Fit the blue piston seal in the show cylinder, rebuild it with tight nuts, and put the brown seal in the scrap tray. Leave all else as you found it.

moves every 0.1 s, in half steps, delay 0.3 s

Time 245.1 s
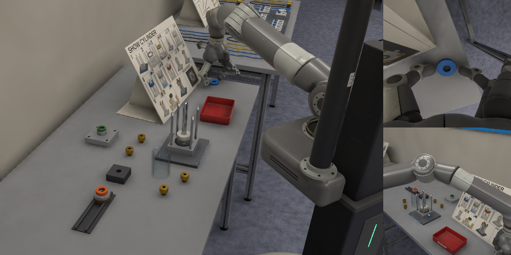C531 R535704688502600502571497570046t500464659i530625656m500533661r470622659e546608592

Rt500501500m500498500
Rt500499501i500498501m500497499r500502498
Rt500502500i500494505m500494497r500499501
Rt500504499i500493506m500491496r500495504
Rt500503499i500492506m500494497r500492506
Rt500504498i500492506m500496500
Ri500492506r500495503
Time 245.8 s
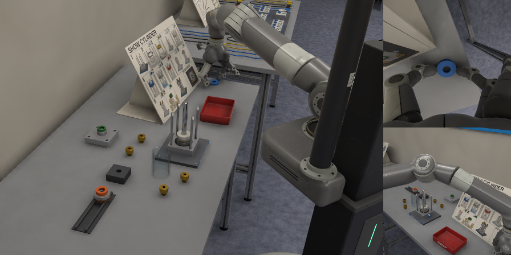C531 R535704688502600502571497570040t500465659i530622659m500528659r470621661e546608592

Ri500494504r500496502
R500502500r500496502
R500496500
R500488500
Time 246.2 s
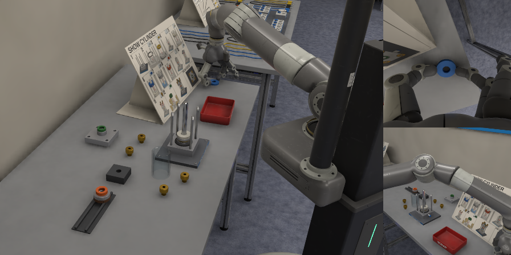C531 R535704688502600503571496570038t500466658i530611667m500528659r470611667e546608592

R500484500t500504499i500501500m500494499r500501500
R501476498t500504499i500499501m500493498r500499501
R501458498500498500500t500505499i500497502m500492497r500497502
R499434496500496500500t500506498i500495503m500491496r500494503
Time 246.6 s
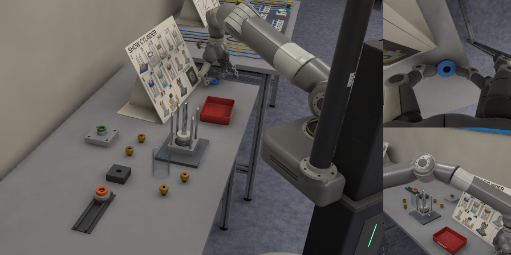C531 R535702688502600503571496570038t500467657i530609668m500528660r470609668e546607591

R496410486498494499500i500494503m500490496r500494504
R493392472498492499500i500493504m500489495r500494504
R490386456500490500500t500507498i500493504m500488495r500493504e492426451
R486390438498490499500i500494503e488422437
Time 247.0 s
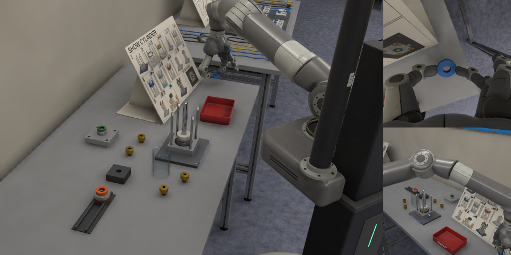C531 R535691687502600503570496571037t500467658i530606670m500528661r470606670e547599589

R481402421498490499500i500495502e488418424
R477416407498488499500i500496502r500496502
R476432394498486499500
R473444389496488499500
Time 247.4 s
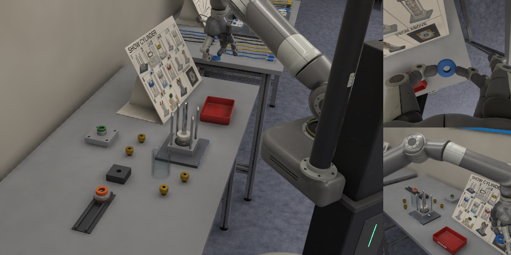C531 R532664674501600503564497577037t500468658i530597675m500528661r470599675e545580574

R471458384497488497500
R472468380499486497500
R470476375498486499500
R472482376496486499500e526454407
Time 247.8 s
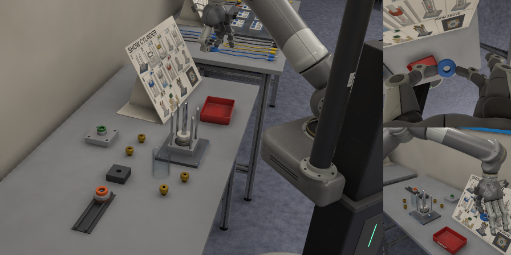C531 R527653653501600503557497582037t500468658i530596676m500528661r470596676e546563552

R472492376497486497500e531460411
R468496374497486497500
R470498373498486499500
R472500376498488499500
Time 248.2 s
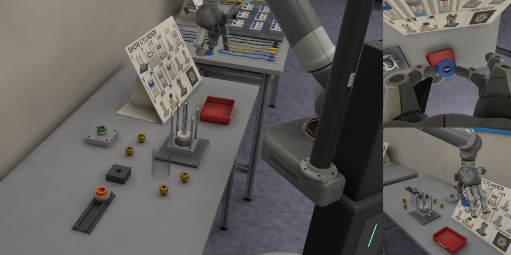C531 R520648622501600504547496588037t500468658i530595676m500528661r470596676e553551531

R470500373499488497500
R470500375499488497500
R470500375496488499500
R471502377498490499500e552484474
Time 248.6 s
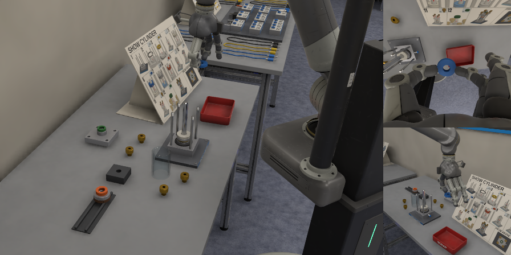C531 R514647598500600504539496592036t500468658i530595676m500527661r470596676e567543517

R472510380498492499500e544488484
R473516389498492499500e538488507
R481526421498492499500e519494511
R489534452e496502499
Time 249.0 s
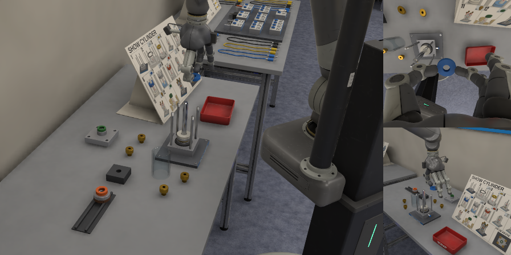C531 R508648570501600504531496595036t500468658i530595676m500527661r470596676e579539511

R494528475
R498516493
hold
hold
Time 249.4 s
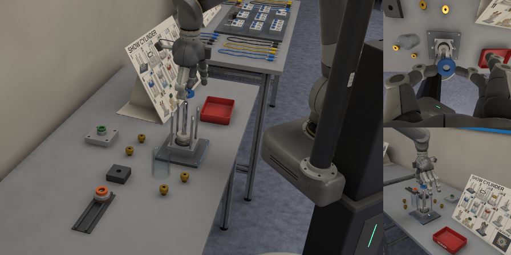C531 R504654555501600504527496596036t500468658i530595676m500527661r470596676e580539511

hold
R502502501
R501508503
R499518502
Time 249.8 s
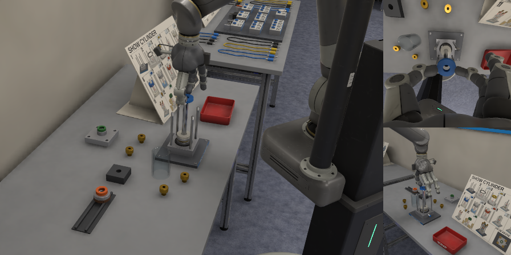C531 R504655554501600503527497596036t500468658i530595676m500527661r470596676e580539511

R500528500
R501540498
R502550501
R500562500
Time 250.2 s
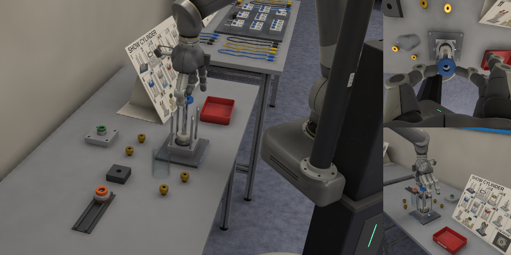C531 R504658555501600503527497596036t500468658i530595676m500527661r470596676e577540510

R500570500
R502574501
R500570500
R500554500
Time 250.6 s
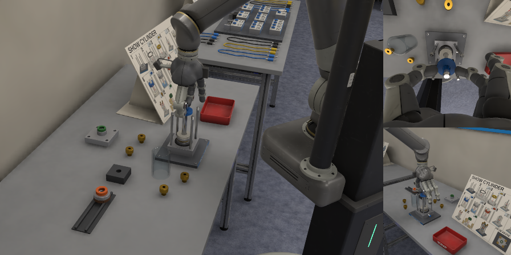C531 R504671555502600503527497596036t500468658i530595676m500527661r470596676e567544508

R500536500t500505498i500499500m500491496r500499500
R502518501t500502499i500499500m500497499
Rt500499500i500501500m500501500r500501500
Rt500498500i500501500m500502500r500501500
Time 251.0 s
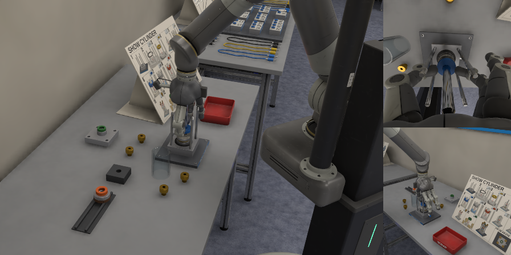C531 R504684555502600503527497596036t500468658i530595676m500527661r470595676e558548507

Rt500496500m500504500
Rt500494503i500509495m500510503r500509495
Rt500494503i500517490r500517490
Rt500496503i500522486r500517490
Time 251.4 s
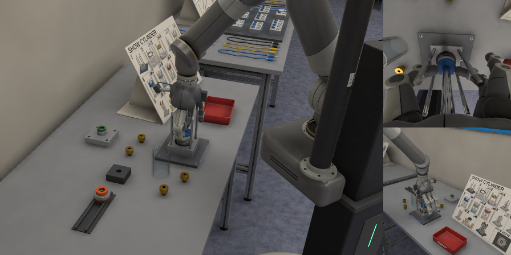C531 R504686555501600503527497596038t500467658i530596676m500528661r470596676e558548507

Ri500518488m500502501r500516489
Ri500512491r500513490
Ri500507494r500510492
hold
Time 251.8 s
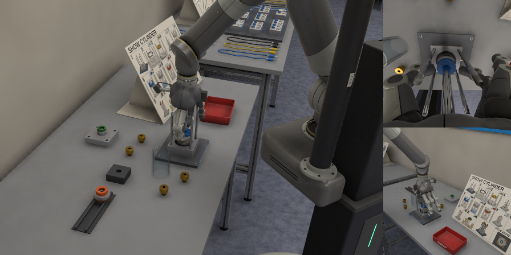C531 R504686555501600503527497596053t500461661i530614665m500537663r470612667e558548507

Ri500503498r500503497
hold
Rt500493506m500506506
Rt500477515m500523514
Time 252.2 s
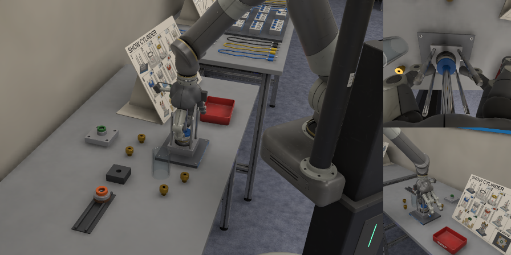C531 R504686555501600503527497596054t500461662i530623658m500537664r470623658e558548507

Rt500461515m500537514
Rt500457508m500543507
Rm500526502
Rm500516499
